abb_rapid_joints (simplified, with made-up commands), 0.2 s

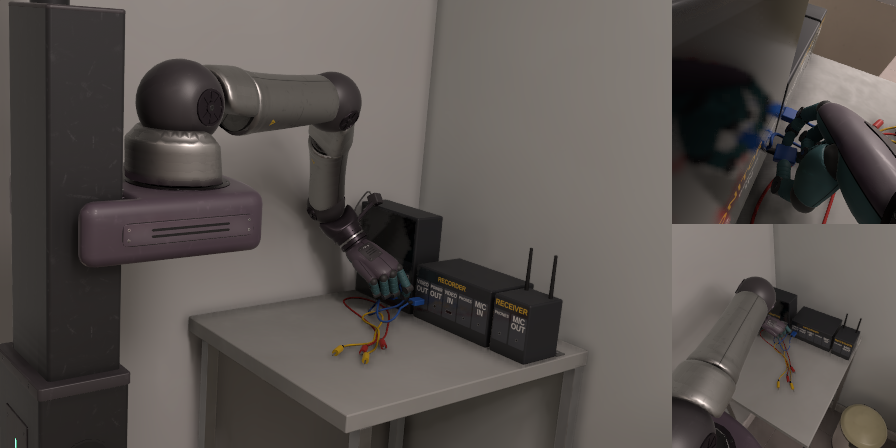R joints -18 91 34 50 90 -75 -10, 662 207 30, 42 0 -91, 3 -100 1, 6, tips 15 33 106, 20 63 108, 6 45 62, -10 43 56, -22 42 51. Torso joints 830. Base. Camera -484 -1042 556, 60 77 -22, 79 -60 7
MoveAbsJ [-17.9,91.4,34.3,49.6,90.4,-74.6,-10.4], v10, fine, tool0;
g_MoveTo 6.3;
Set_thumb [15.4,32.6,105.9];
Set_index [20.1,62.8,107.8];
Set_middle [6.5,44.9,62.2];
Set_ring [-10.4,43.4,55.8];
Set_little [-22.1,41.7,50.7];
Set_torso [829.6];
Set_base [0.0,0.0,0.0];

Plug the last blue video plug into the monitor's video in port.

MoveAbsJ [-17.9,91.4,34.4,49.1,90.4,-74.5,-10.8], v20, fine, tool0;
g_MoveTo 0.0;
Set_thumb [21.4,55.6,92.9];
Set_index [23.1,40.8,92.7];
Set_middle [6.4,44.9,62.3];
Set_ring [-10.5,43.5,55.6];
Set_little [-21.6,41.7,50.9];
Set_base [0.1,0.0,0.0];
